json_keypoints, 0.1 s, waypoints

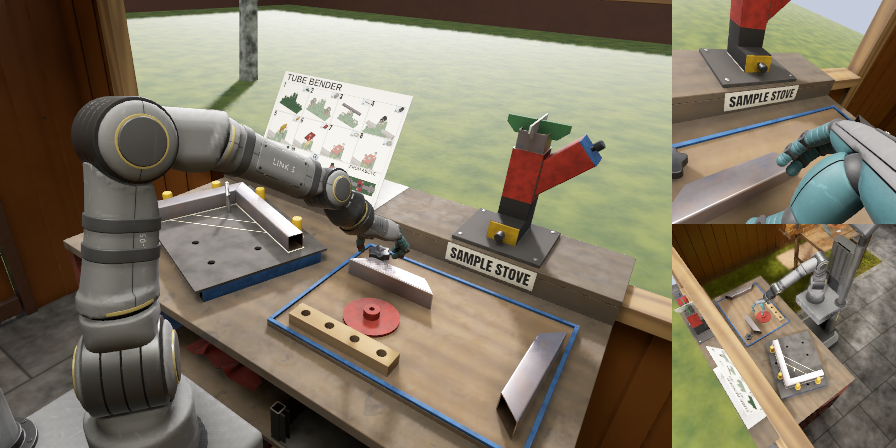R 540 -54 132, 36 29 -89, 55 -83 -4, 50, tips 13 8 104, 17 71 105, 4 71 105. Base. Camera -133 -422 604, 72 50 -48, 59 -81 4
{"arm": {"points": [496.5, -87.8, 238.6, 520.2, -24.2, 133.5, 559.0, -82.9, 130.4], "thumb": [12.8, 7.8, 104.4], "index": [17.5, 70.6, 105.2], "middle": [3.7, 71.0, 105.0]}, "base": [0.0, 0.0, 0.000]}

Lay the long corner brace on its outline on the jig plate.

{"arm": {"points": [489.4, -124.3, 238.8, 517.4, -62.2, 133.8, 551.3, -124.1, 130.0], "thumb": [12.9, 7.5, 104.5], "index": [17.4, 70.8, 105.3], "middle": [3.7, 71.2, 105.1]}, "base": [-0.3, 0.0, 0.000]}
